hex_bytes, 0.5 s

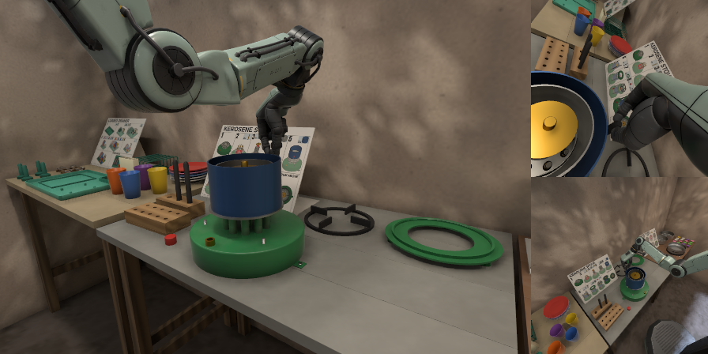R 10 128 772, -1 100 0, -41 0 91, 2, tips 15 40 148, 23 69 150, 8 54 76, -14 52 67. Base. Camera 357, -1 25 97, 100 3 0

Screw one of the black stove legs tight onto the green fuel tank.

7FB8008028098016DCF637696D085C7DF910868800800800800800800800800800
